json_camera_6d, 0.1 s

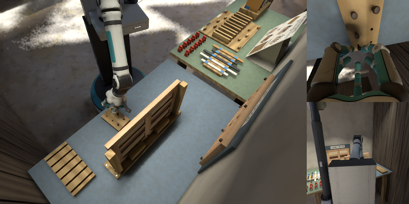R -223 17 986, -35 43 83, -91 -36 -20, 40, tips 0 -28 147, 27 -9 147, 17 23 146, -17 23 147, -27 -8 147. Base. Camera 934, 5 -53 -85
{"arm": {"position": [-0.223, 0.017, 0.986], "rotation": [-0.212, 0.827, -0.520, -0.911, -0.360, -0.202], "gripper": 0.040, "thumb": [0.000, -0.028, 0.147], "index": [0.027, -0.009, 0.147], "middle": [0.017, 0.023, 0.146], "ring": [-0.017, 0.023, 0.147], "little": [-0.027, -0.008, 0.147]}, "base": [0.000, 0.000, 0.000]}

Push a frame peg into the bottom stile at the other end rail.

{"arm": {"position": [-0.223, 0.018, 0.985], "rotation": [-0.209, 0.823, -0.528, -0.908, -0.364, -0.207], "gripper": 0.041, "thumb": [0.000, -0.028, 0.146], "index": [0.027, -0.009, 0.147], "middle": [0.017, 0.023, 0.146], "ring": [-0.017, 0.023, 0.147], "little": [-0.027, -0.008, 0.147]}, "base": [0.000, 0.000, 0.000]}
